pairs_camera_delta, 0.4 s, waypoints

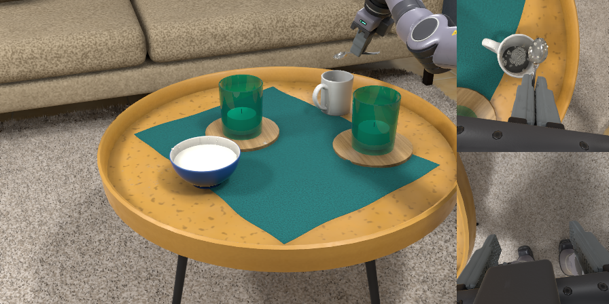R 660 -161 1358, 4 87 50, 97 -15 19, 94. L 314 -250 1494, -18 60 78, 67 -51 54, 6. Camera 1135, -4 -87 -50

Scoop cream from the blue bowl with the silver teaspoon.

L: position x=+0 y=+0 z=+0 grip=+1
